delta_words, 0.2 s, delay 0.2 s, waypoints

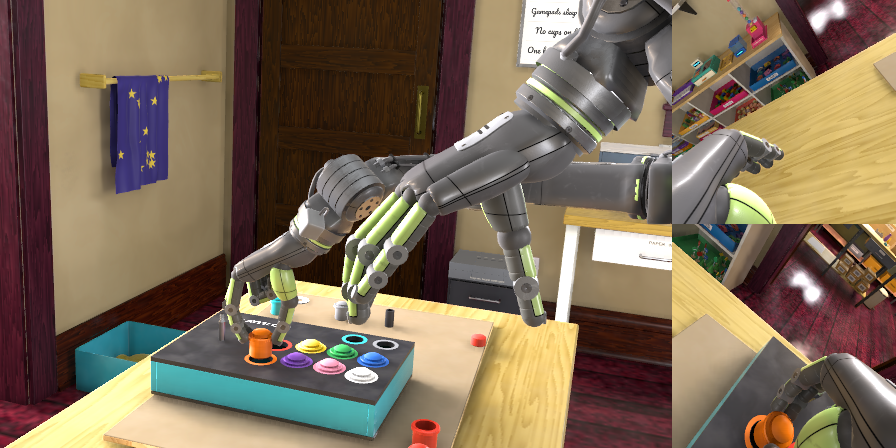R -79 361 924, 0 100 -1, -97 0 25, 27, tips 15 26 124, 23 67 125, 6 68 125, -10 43 56, -22 42 51. L 85 168 501, 0 100 0, 100 0 -8, 96, tips 15 12 123, 21 -106 124, 4 -106 125, -13 -107 122, -28 -104 102. Base. Camera 461, 1 23 97, 100 -5 0

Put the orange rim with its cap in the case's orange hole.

R down 18 tipaway 0 close 15t499515496i499494498m500492497r500500500l501499501 L right 0 tipaway 0 B500500500
